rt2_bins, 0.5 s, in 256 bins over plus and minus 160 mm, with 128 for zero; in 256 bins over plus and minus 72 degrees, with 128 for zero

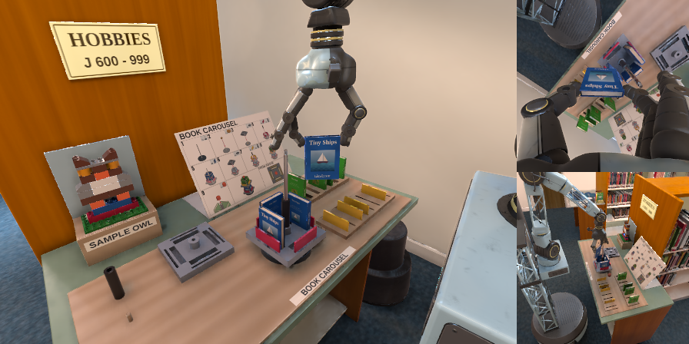R 441 -34 321, -2 0 -100, 82 57 -1, 70, tips 0 -49 175, 30 100 175, 0 44 177, -30 103 173. Camera 182 450 499, 62 -66 -43, -74 -67 -5

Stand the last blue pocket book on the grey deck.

0 133 157 70 124 124 192 164 128 128 128 128 128 128 128 128 128 128 128 128
